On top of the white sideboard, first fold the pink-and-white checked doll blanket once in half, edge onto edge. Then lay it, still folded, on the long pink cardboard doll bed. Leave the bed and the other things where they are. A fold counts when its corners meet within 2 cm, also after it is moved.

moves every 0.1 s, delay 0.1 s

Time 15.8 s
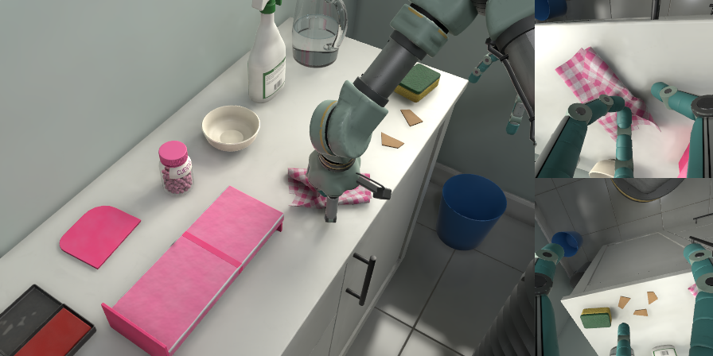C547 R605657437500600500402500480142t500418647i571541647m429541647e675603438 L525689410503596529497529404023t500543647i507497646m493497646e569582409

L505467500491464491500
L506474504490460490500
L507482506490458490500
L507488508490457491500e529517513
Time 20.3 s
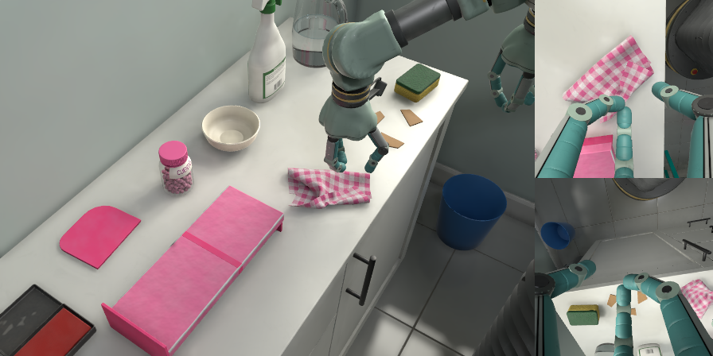C547 R601659435495600499406495467024t500455646i507504646m493504646e674606439 L530678416504600499597496475024t500545647i507497646m493497646e589585413

R453523481505461517500 L483499494500540501500e475488491
R449523481507461517500 L483500494500541501500e474489491
R446522481509461518500 L484500494500541501500e474490491
R442521482511462518500 L484502494500541500500e473492490
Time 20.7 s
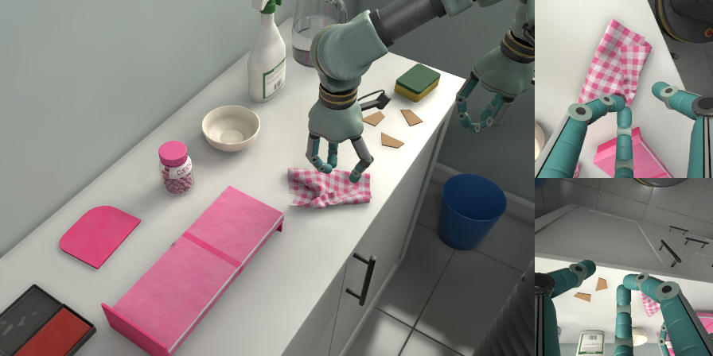C547 R583667429476597498434482428024t500455646i507504646m493504646e666618438 L523678415502600498574497433024t500545647i507497646m493497646e579579409

R439521483512463518500 L483502494500541500500e473493490
R437520483514464517500 L484504494499540500500e476499493
R435520484515465517500 L484504494499539500500e480503496
R434520484517466517500 L485507495499539500500e481507499
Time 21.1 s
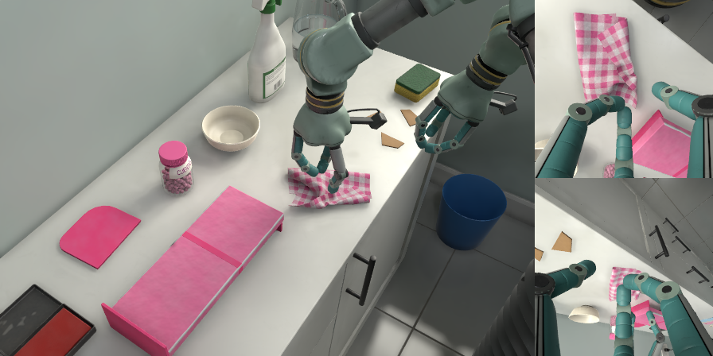C547 R565674424461592497467483407024t500455646i507504646m493504646e658625434 L518679413501600497542496409024t500545647i507497646m493497646e573577407

R436521485517469517500 L485510495499537500500e484511502
R445523487515474515500 L488516495499531500500e486517506
R458526490513481512500 L491521496500524500500e490523510
R475525494508488508500 L495522497500515500500
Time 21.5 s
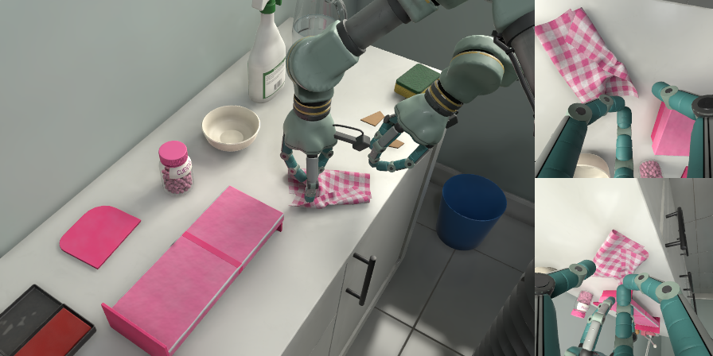C547 R544681419446584495505497400024t500455646i507504646m493504646e646633427 L513683412500600495502495400024t500545647i507497646m493497646e568579406

R489521497 L498521498
R497513499 L500514499
hold
hold
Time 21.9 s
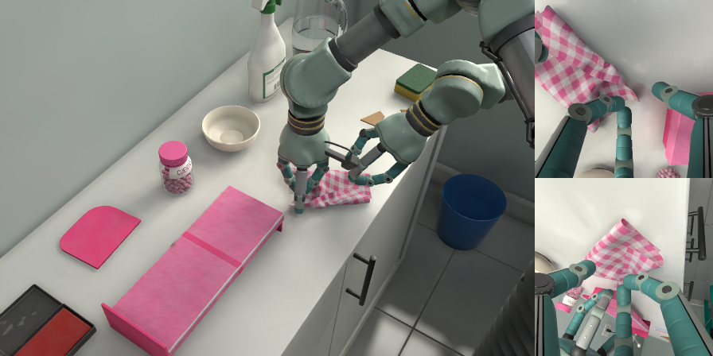C547 R537688418441581495515505401024t500455646i507504646m493504646e643640423 L511690411500600495489495401024t500545647i507497646m493497646e565585409

hold
hold
L502502499501500500500
L501507498502500500500
L501512498
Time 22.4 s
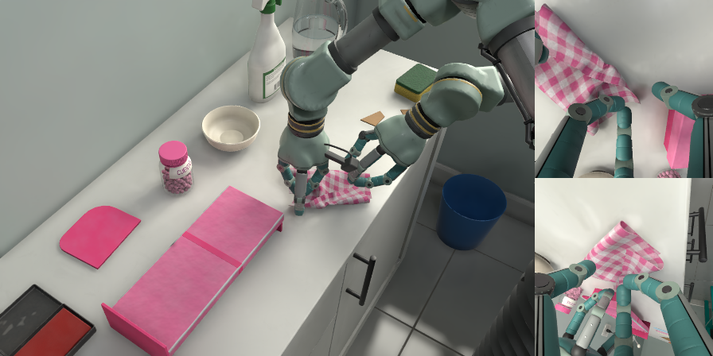C547 R537689418441581495515505401024t500455646i507504646m493504646e643640423 L511691411500600495489495401024t500545647i507497646m493497646e565585409

L501513498503500500500
L501512498
L501510498502501500500
L501507498
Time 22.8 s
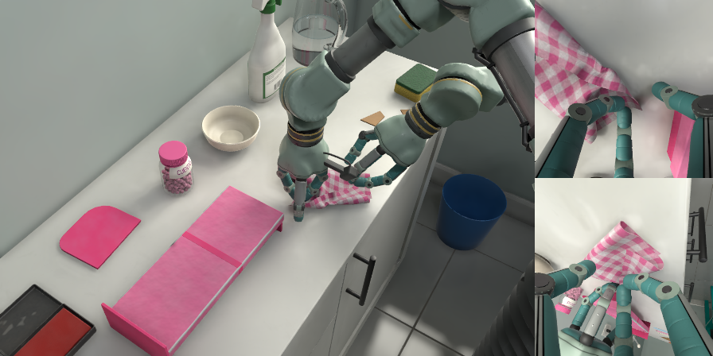C547 R537689418441581495515505401024t500455646i507504646m493504646e643640423 L511695411500600498489498401024t500545647i507497646m493497646e563587409

L501504499501500500500
L502502499
L502502499i499500500m501500500
Lt500499499
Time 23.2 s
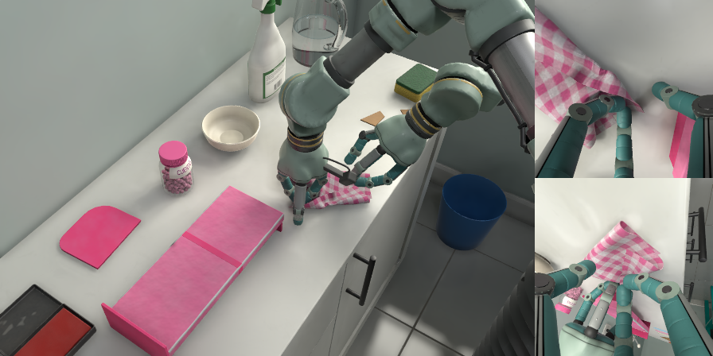C547 R537689418441581495515505401024t500455646i507504646m493504646e643640423 L511697411500600499488499401023t500545646i506497645m494497645e562588409

hold
Lt500498499
Lt500499500
Lt500501501
hold
Lt500494501
Lt500483501
Lt500484501
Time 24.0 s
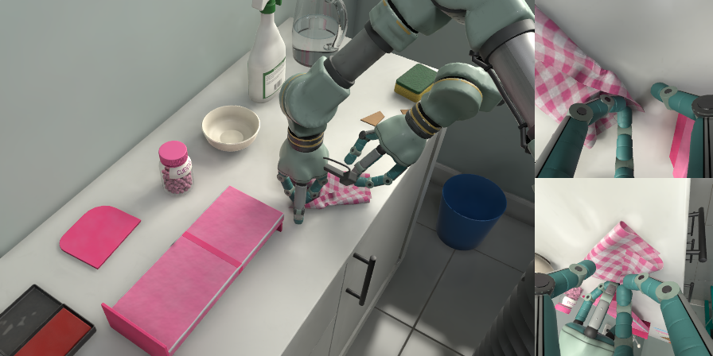C547 R537689418441581495515505401024t500455646i507504646m493504646e643640423 L511697411500600499489499401022t500543647i507498645m494497645e562588409

Lt500483501
R501499499 Lt500481498
Lt500479496
Lt500477493
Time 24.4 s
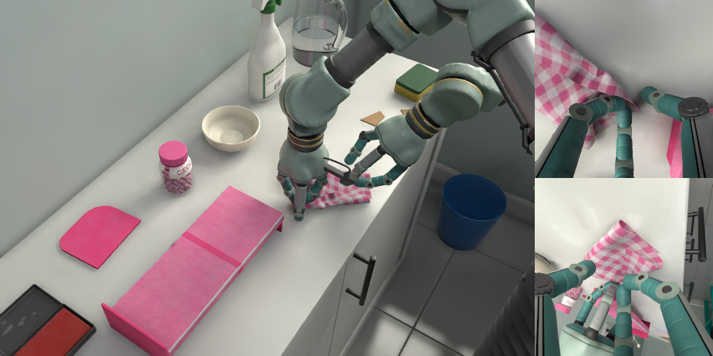C547 R537689417441581495515505401024t500455646i507504646m493504646e643640423 L511697410499600498489498401014t500529648i507497646m493497646e562588409

Lt500486494
L501501499t500502499
Lt500510501
Lt500512503
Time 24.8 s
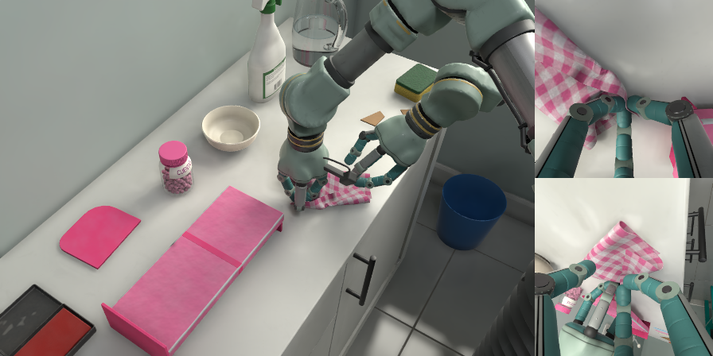C547 R537689417441581495515505401024t500455646i507504646m493504646e643640423 L511697411500600499489499401001t500513644i506498645m495497645e562588409

Lt500510503
Lt500507502
Lt500509502
Lt500512502
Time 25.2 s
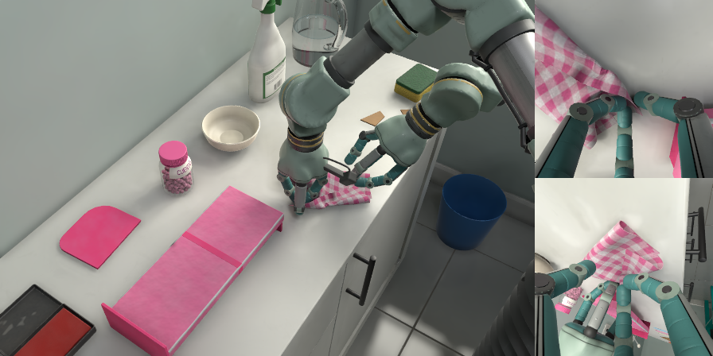C547 R537689417441581495515505401024t500455646i507504646m493504646e643640423 L511697411500600499489499401009t500524646i507498645m494498645e561588409

Lt500491502i496500498m504501498
Lt500487502
hold
R501499500
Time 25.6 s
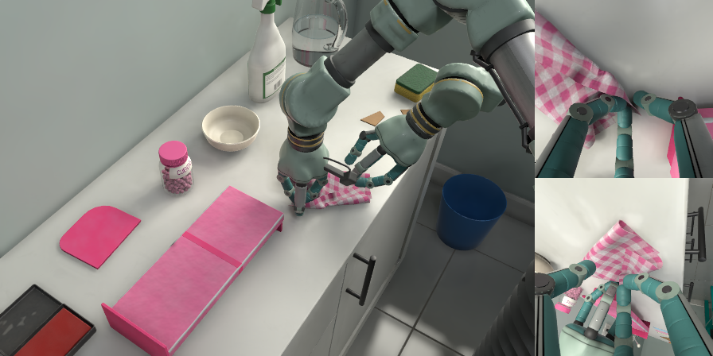C547 R538688417441581495515505401024t500455646i507504646m493504646e643640423 L511696410500600498489498401005t500519648i506498645m494498645e562588409

hold
hold
R501499500
hold
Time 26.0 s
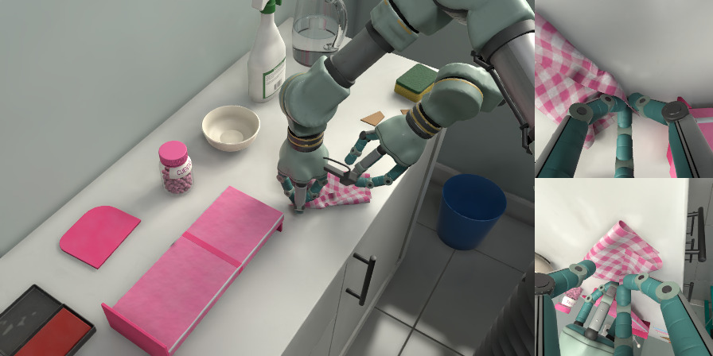C547 R538689417441581495515505401024t500455646i507504646m493504646e643640423 L511696410500600498489498401003t500515648i506498645m494498645e562588409

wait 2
L502503502500500500500
L502502502498500500500
L502501502496500500500
L502500502495500500500
Lt500498499
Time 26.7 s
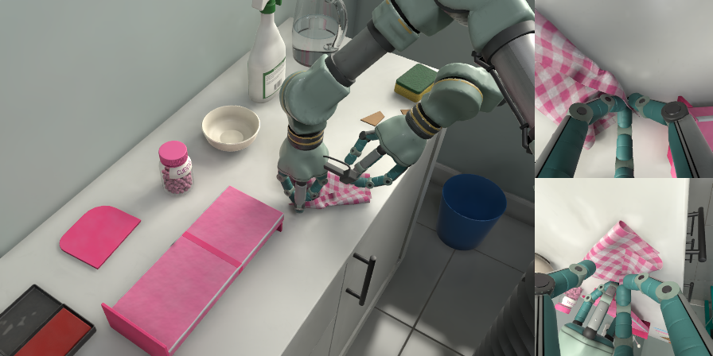C547 R537689417441581495515505401024t500455646i507504646m493504646e643640423 L511697410499600496489496401002t500515648i506498645m494498645e563589410

L501499500498500501500
hold
Lt500496500
L501498499500500500500t500494500
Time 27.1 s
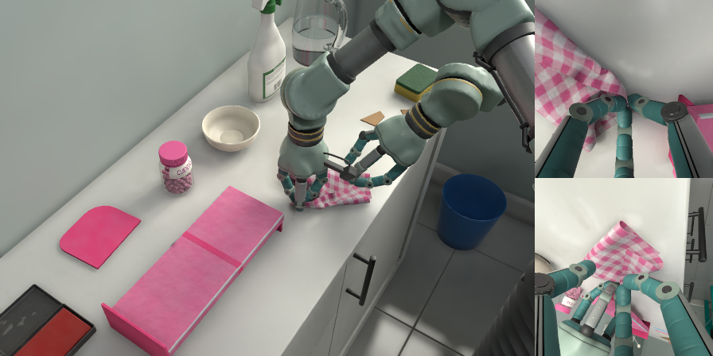C547 R537689417441581495515505401024t500455646i507504646m493504646e643640423 L511697411499600492489492401002t500513648i506498645m494498645e565591412

Lt500492500
Lt500492499
Lt500491498
R501499500
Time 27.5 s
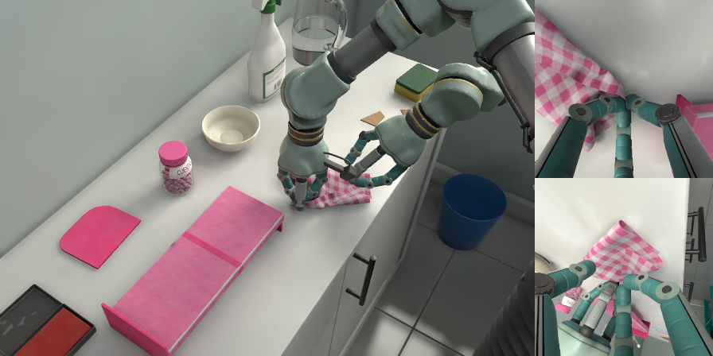C547 R537689417441581495515505401024t500455646i507504646m493504646e643640423 L511696411499600492489492401000t500510649i506496645m495496645e565591411

R501500500 L502498500t500492498
R501502500 L502496499e503505503
R501504500 L501491498t500492498e506503503
R501506500501500500500 L499486497t500491497e506502503
R501507500 L499483497
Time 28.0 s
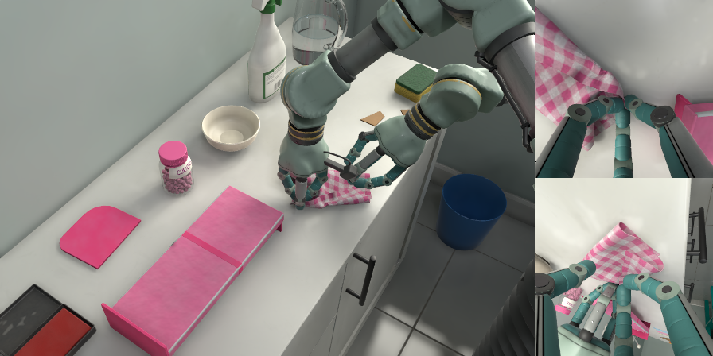C547 R537690418441581495515505401024t500455646i507504646m493504646e643641423 L511695411499600492488492401000t500508650i506495645m495495645e567591412

R501507500 L499484497
L500489498
L500493498
hold
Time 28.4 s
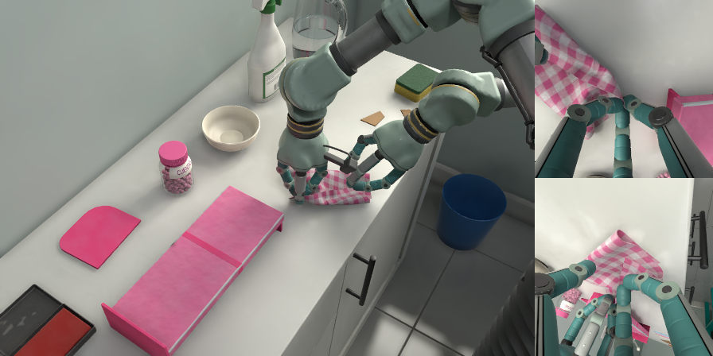C547 R537692418441581495515505401024t500455646i507504646m493504646e642642422 L511691410499600492489492401000t500507650i506494645m495495645e568589412

hold
R502499499
hold
R502501499
R502504498
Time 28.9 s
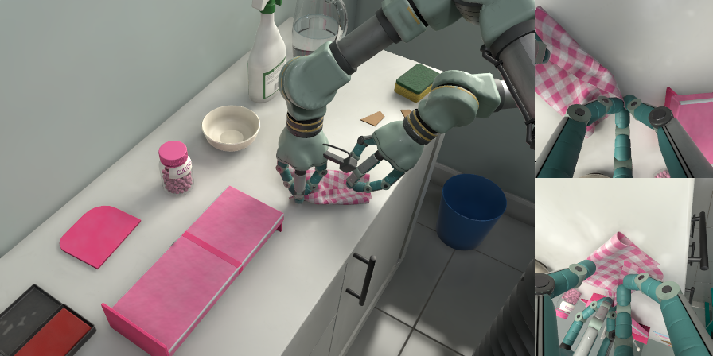C547 R537693418441581495515505401024t500455646i507504646m493504646e643642422 L511691410499600492489492401000t500507650i506494645m495495645e568589411

R503505495
R504505490
R505503485
R505501481
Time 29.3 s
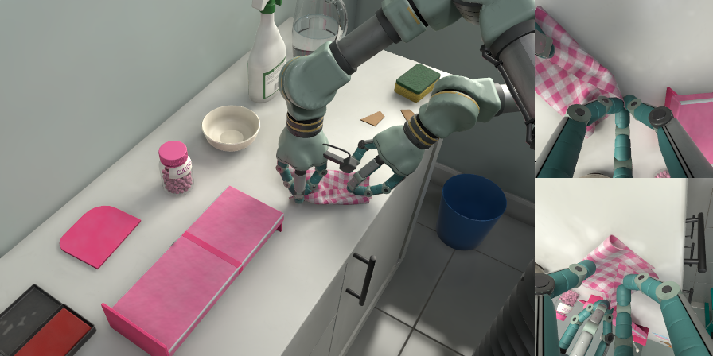C547 R538694417441581496515505401024t500455646i507504646m493504646e643643422 L511691410499600492489492401000t500507650i506494645m495495645e568589411

R505500480
R505499480
R505499481
R505499482
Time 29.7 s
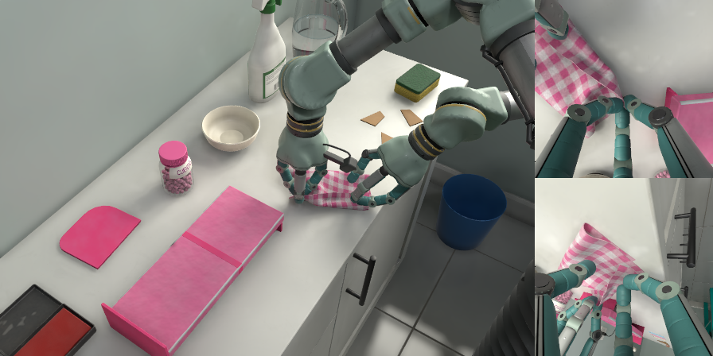C547 R539695411441581496515506401024t500455646i507504646m493504646e644644422 L511691410499600492489492401000t500507650i506494645m495495645e568589411

R504499486
R503499491
hold
hold
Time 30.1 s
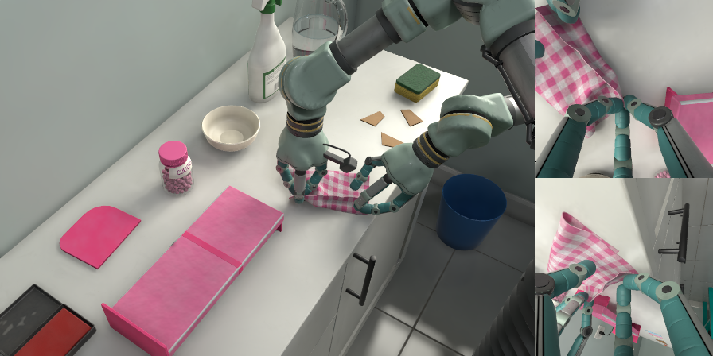C547 R540695407441581496515505401024t500455646i507504646m493504646e644644423 L511691410499600492489492401000t500507650i506494645m495495645e568589412

hold
R501499498496499499500
R501499496493498498500
R501499495490498498500
R501499495490497499500
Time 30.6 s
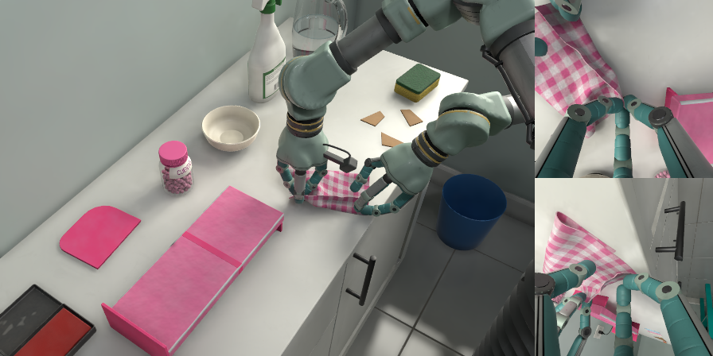C547 R540695406443581490516499401024t500455646i507504646m493504646e643645422 L511691410499600492489492401000t500507650i506494645m495495645e568589412

hold
R502498498
hold
hold
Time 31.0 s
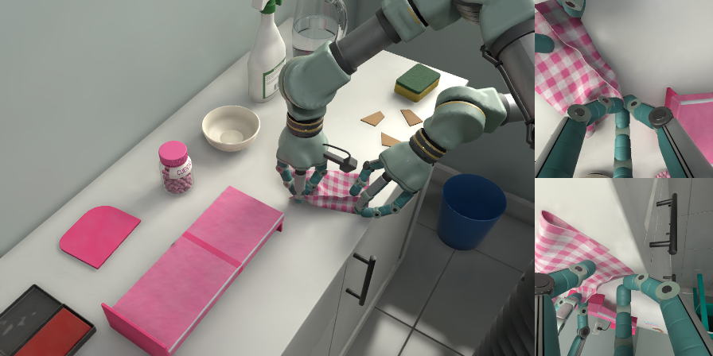C547 R540695405443581484518493402024t500455646i507504646m493504646e644646422 L511691410499600492489492401000t500507650i506494645m495495645e568589412

hold
Rt500510500
Rt500518500
hold
hold
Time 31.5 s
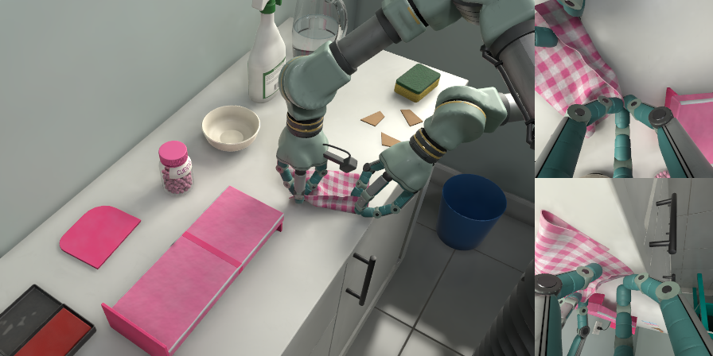C547 R540695405443581484518493402014t500470646i507504646m493504646e644646422 L511691410499600492489492401000t500507650i506494645m495495645e568589411

hold
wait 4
Rt500511502i495498497m505498497
Rt500513501
Rt500515499
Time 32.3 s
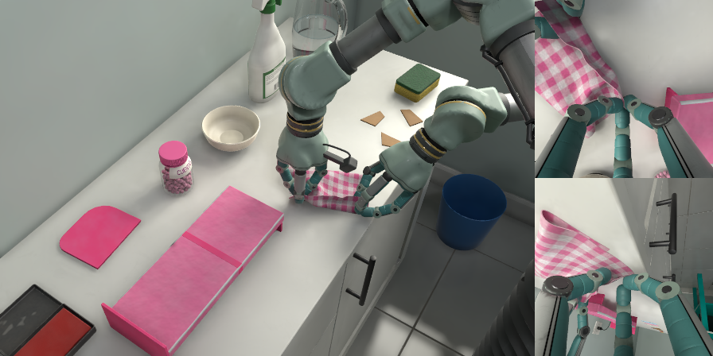C547 R540695405443581484518493402008t500478648i506503645m494503645e644646422 L511691410499600492489492401000t500507650i506494645m495495645e568589411

Rt500517496
hold
hold
hold
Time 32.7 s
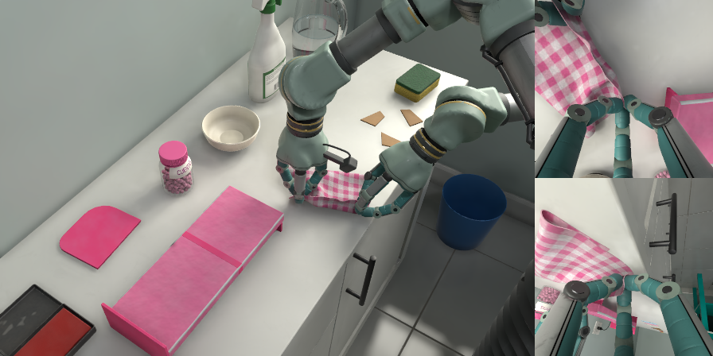C547 R540695405443581484518493402000t500491647i506505645m494505645e644646422 L511691410499600492489492401000t500507650i506494645m495495645e568589412

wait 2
R502492500 L501494500503500500500
R502485502 L501490501505500500500
R503474507 L502482504507500499500
R505468512 L502475508506500499500
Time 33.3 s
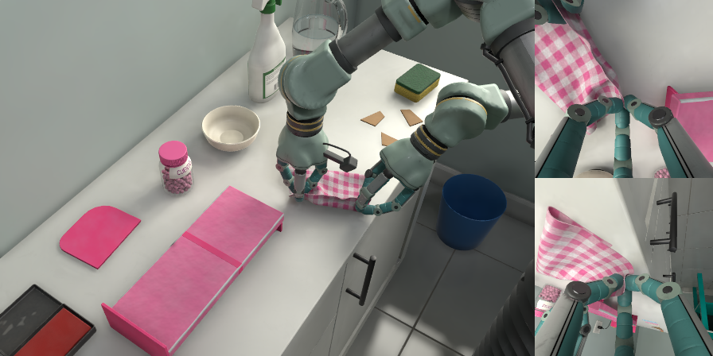C547 R540693405443581484518493402000t500491647i506505645m494505645e644645422 L511689410499600495489495401000t500507650i506494645m495495645e567587411

R506465518 L504470515
R507465524 L505468522502500500500
R507469528 L506469527
R506471530 L505471531e512497501
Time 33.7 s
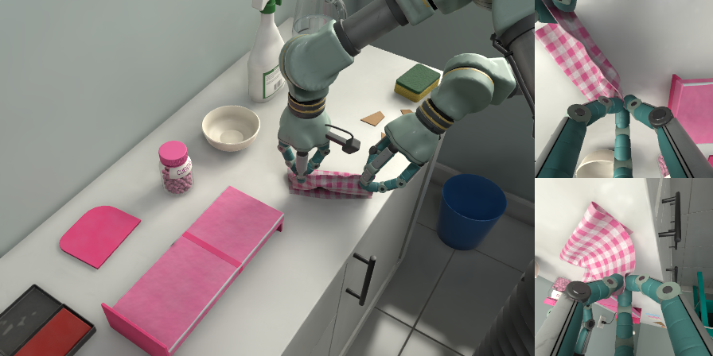C547 R541683412443581484518493402000t500491647i506505645m494505645e645639425 L512681416500600500488500401000t500507650i506494645m495495645e569582409

R506474532 L506474533
R506476534 L506476534
R506478536 L506478536
R506482538 L506482538
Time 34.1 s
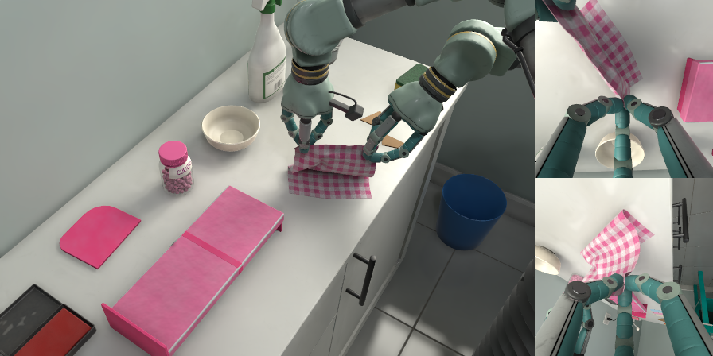C547 R543675422443581484518493402000t500491647i506505645m494505645e647633427 L513673426500600500489500401000t500507650i506494645m495495645e574581409

R506489539500500500500 L506489539
R506498539 L506498539
R506509536 L506509536
R505517532 L505518532501500500500e492528511
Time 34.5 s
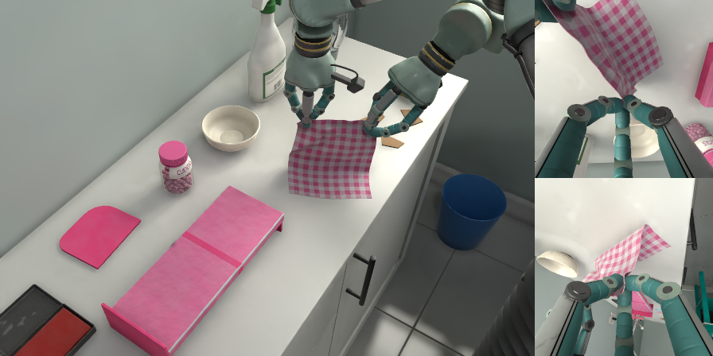C547 R544672435443581484518493402000t500491647i506505645m494505645e646630427 L514670439500600499489499401000t500507650i506494645m495495645e575585412

R505524524 L504524524e491527509
R504524516 L503524517
R503518508 L502517509
R503509503 L502509503
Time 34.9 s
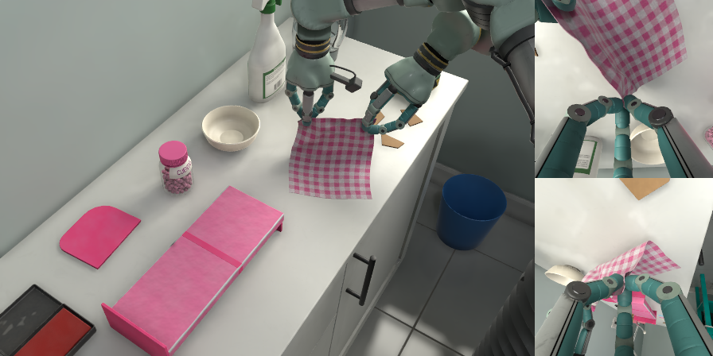C547 R545680443443581483518493402000t500491647i506505645m494505645e644633425 L515677447500600500488500401000t500507650i506494645m495495645e574592414

hold
hold
hold
hold
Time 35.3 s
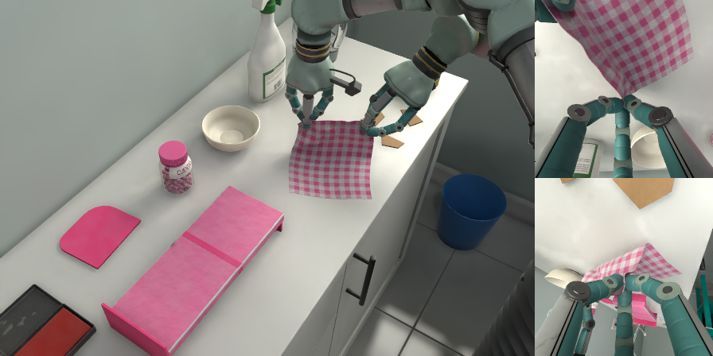C547 R545681444443581484518493402000t500491647i506505645m494505645e644634425 L515679448500600500488500401000t500507650i506494645m495495645e573594415

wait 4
R502498492 L500499492
R501498485 L499499485
R500500477 L498500475
R499502471 L497502469
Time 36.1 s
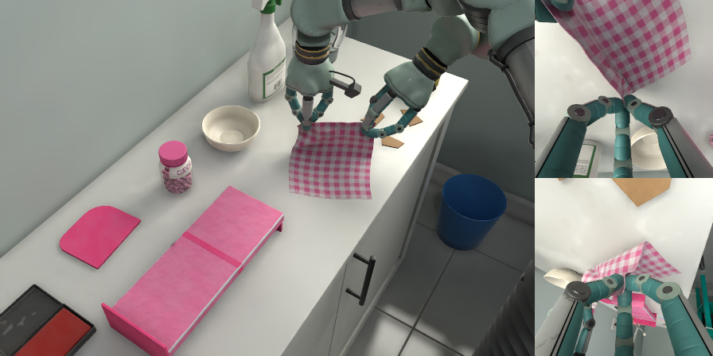C547 R545681442443581484518493402000t500491647i506505645m494505645e645634425 L515679446500600500489500401000t500507650i506494645m495495645e574594415

R498505467 L497505465
R498508466 L497509464499500500500e494495497
R498512467 L497513465e492496497
R499515469 L497516466
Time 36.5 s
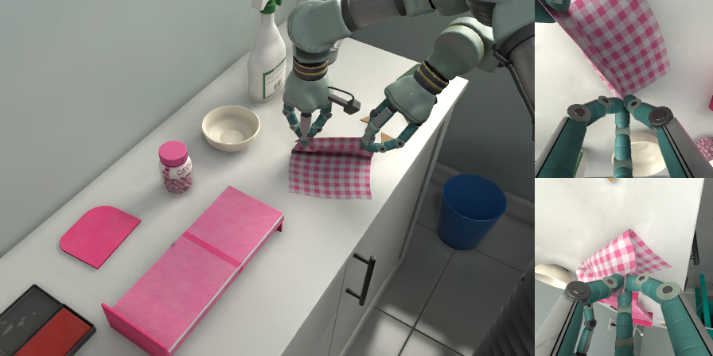C547 R544683433443581484518493402000t500491647i506505645m494505645e647637427 L514681436500600500489500401000t500507650i506494645m495495645e573590414

R499518471 L498519468
R499519473 L498521470
R499519476 L499521475e493512503
R499517480 L499519480e497516505
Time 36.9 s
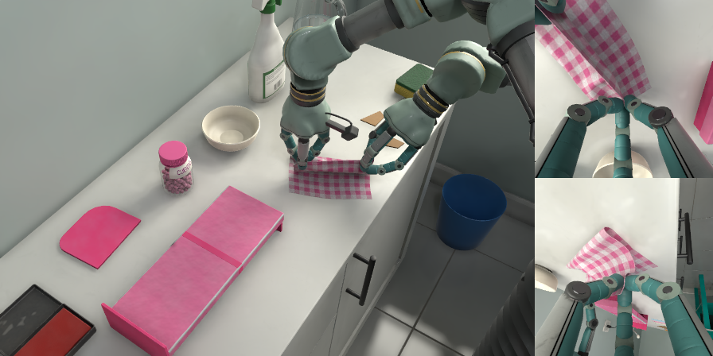C547 R543690423443581484518493402000t500491647i506505645m494505645e647642426 L512688425500600500488500401000t500507650i506494645m495495645e570590413

R500514486 L499515486e499517506
R500511490 L500511490
R501506494 L501506494
hold
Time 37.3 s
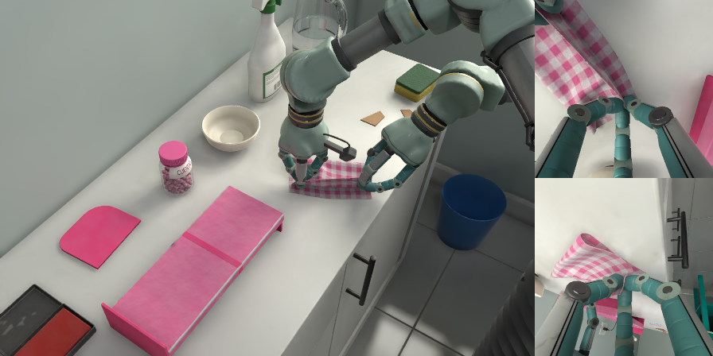C547 R543694419443581484518493402000t500491647i506505645m494505645e647644425 L512693421500600499488499401000t500507650i506494645m495495645e570593414

hold
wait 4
R501498500 L501498499
hold
hold
